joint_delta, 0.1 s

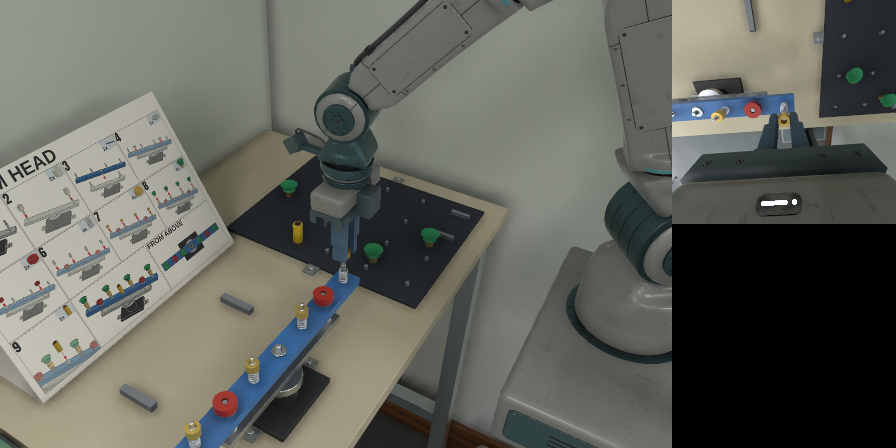R joints -37 18 -21 122 10 42 11, 441 134 153, -1 0 -100, 0 -100 0, 16. Torso joints 566. Base. Camera 97 761 738, 40 -69 -60, -86 -51 2

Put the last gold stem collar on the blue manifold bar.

R501503501501501497499484 B500500500
